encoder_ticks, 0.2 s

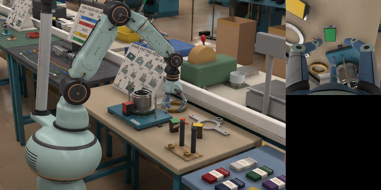R joints 18 19 110 4 43 -149, 418 -134 121, 0 1 -100, -62 78 1, 66, tips 0 -41 147, 35 20 147, -35 20 147. Torso joints 260. Base. Camera -891 -1615 937, 57 74 -35, 79 -61 0
2248,2262,3299,2097,2540,351,66,0,-41,147,35,20,147,-35,20,147,260,0,0,2048

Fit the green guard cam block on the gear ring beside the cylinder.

2245,2302,3286,2094,2507,354,66,0,-41,147,35,21,147,-35,21,147,260,0,0,2048
